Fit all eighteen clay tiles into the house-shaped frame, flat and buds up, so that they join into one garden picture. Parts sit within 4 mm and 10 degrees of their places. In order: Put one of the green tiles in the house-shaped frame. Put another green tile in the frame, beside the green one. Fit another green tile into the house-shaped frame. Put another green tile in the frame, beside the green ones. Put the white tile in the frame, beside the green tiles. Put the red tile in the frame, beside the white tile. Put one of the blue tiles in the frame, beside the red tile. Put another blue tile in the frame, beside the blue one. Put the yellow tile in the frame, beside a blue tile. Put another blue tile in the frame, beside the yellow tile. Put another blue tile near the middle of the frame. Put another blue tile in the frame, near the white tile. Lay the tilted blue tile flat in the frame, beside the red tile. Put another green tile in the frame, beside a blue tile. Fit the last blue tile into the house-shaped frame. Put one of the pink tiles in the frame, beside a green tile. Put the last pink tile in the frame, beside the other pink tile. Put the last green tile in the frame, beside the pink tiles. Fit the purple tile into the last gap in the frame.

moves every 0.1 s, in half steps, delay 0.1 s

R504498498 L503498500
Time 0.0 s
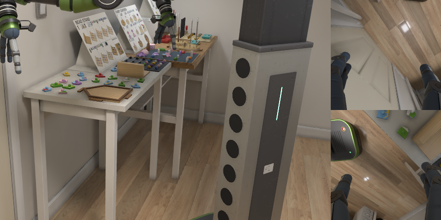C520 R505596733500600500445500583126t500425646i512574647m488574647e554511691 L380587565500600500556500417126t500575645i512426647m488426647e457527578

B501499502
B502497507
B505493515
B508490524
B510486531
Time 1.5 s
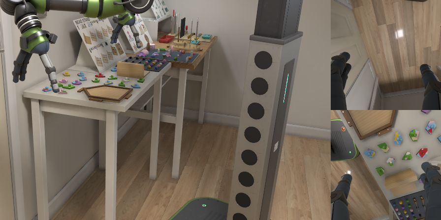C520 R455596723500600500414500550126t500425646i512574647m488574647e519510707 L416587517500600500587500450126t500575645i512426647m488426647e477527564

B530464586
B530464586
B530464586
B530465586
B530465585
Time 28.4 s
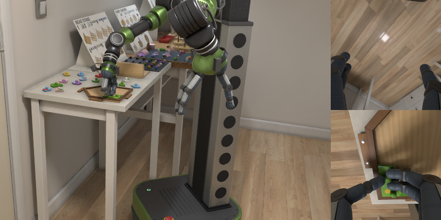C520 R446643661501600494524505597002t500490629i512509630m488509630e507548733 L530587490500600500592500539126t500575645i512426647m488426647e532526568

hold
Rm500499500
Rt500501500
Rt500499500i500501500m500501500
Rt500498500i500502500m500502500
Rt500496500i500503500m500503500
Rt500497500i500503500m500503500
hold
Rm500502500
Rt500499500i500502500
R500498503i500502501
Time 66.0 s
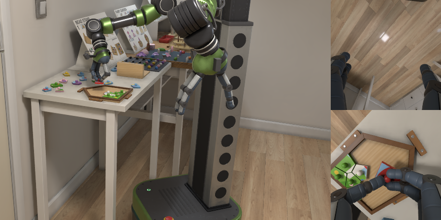C520 R433633681497599490438506578002t500489629i512510631m488507630e500548728 L530587490500600500592500539126t500575645i512426647m488426647e532526568

R509520432502556487500
R507524448503542490500
R504526468502526494500
R502524487
R501516498500506500500
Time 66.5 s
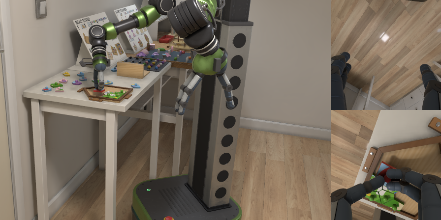C520 R436638666503600492472508596002t500489629i512510631m488507630e498548726 L530587490500600500592500539126t500575645i512426647m488426647e532527568

hold
hold
hold
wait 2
R500500500499502502500
R502502501
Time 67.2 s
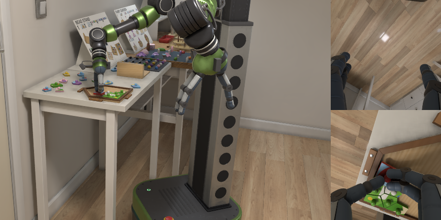C520 R436640666502600492475508596002t500489629i512510631m488507630e497548726 L530587490500600500592500539126t500575645i512426647m488426647e532527568

R502506501499502502500
R500508503
R502508501
R503506500
R506506499
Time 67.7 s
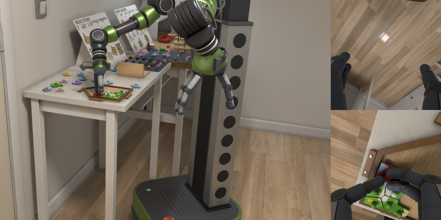C520 R436641666502600492476508597002t500489629i512510631m488507630e497548726 L530587490500600500592500539126t500575645i512426647m488426647e532527568

R506504499
R504504501
hold
R500502503
hold
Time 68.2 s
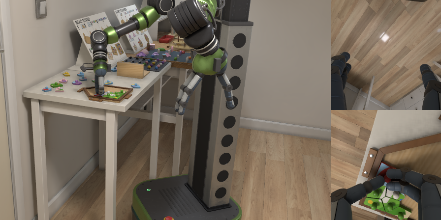C520 R436643665502600492476508597002t500489629i512510631m488507630e497548726 L530587490500600500592500539126t500575645i512426647m488426647e532527568

hold
R500500503500498500500
hold
hold
hold
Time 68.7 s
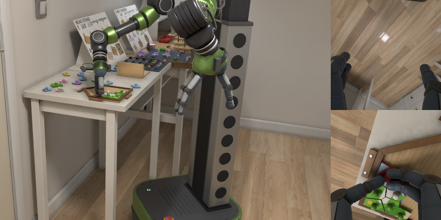C520 R436643665502600492475508597002t500489629i512510630m488507630e497548725 L530587490500600500592500539126t500575645i512426647m488426647e532527568

hold
Rt500499500i500501500m500502501
Rt500497500i500503500m500505501
hold
Rt500497500i500503500m500504500
Ri500503500m500503500
R502498501m500503500
R502496501i500502501
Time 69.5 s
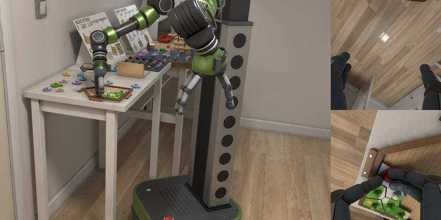C520 R436643665502600492475508596010t500486629i512513630m488512630e496548725 L530587490500600500592500539126t500575645i512426647m488426647e532527568

R500488503i500500501m500501501
R502480504t500501500
R497474510499490502500i500499500m500499500
R492472524498474503500
R482474541496454505500
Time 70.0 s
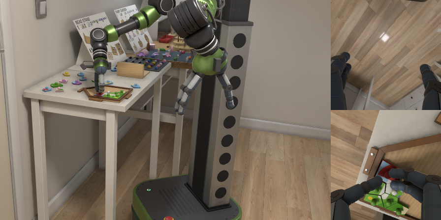C520 R436640666501600492472508596010t500486629i512514631m488514631e498548726 L530587490500600500592500539126t500575645i512426647m488426647e532527568

R474478558498434506500
R467482571500418507500
R466486579502408507500
R464488583502402507500
R465490584505402506500
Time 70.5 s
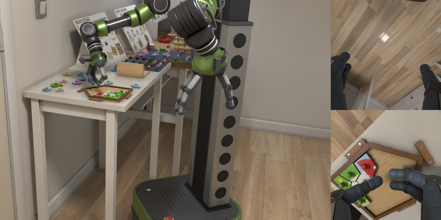C520 R430636679501600491427506568010t500486629i512513631m488513631e492547725 L530587490500600500592500539126t500575645i512426647m488426647e532526568

R465492584507402508500
R465494584510402507500
R465496584510402507500
R465496584511402506500
R465498584512402504500
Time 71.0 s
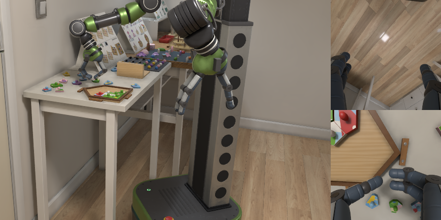C520 R422634696499600495400499503010t500486629i512513631m488513631e482546723 L530587490500600500592500539126t500575645i512426647m488426647e532526568

R465498584512402504500
R464500585512400504500
R464500585512400504500
R465502584513400502500
R465502584512402501500
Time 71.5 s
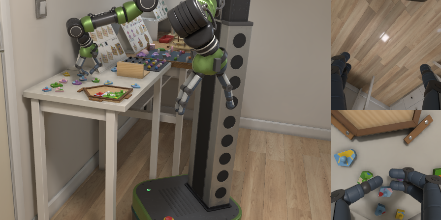C520 R414634714497600501423499436010t500486629i512513631m488513631e479545723 L530587490500600500592500539126t500575645i512426647m488426647e532527568

R465504584510402500500
R462504584510400500500
R464506585508400499500
R464508585508400499500
R464510583507402498500
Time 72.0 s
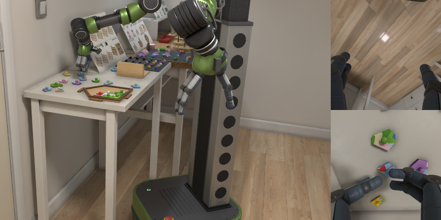C520 R407635732496600504485504401010t500486629i512513631m488513631e484546725 L530587490500600500592500539126t500575645i512426647m488426647e532526568

R466512579505406496500
R469514572502416497500
R475516561501430498500
R481518546501446498500
R487516530500464500500
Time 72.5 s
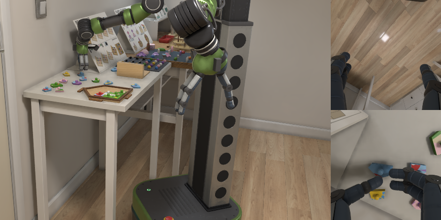C520 R400638747497600504545505411010t500486629i512513631m488513631e488547729 L530587490500600500592500539126t500575645i512426647m488426647e532526568

R492514517500480500500
hold
hold
hold
hold
R502508501
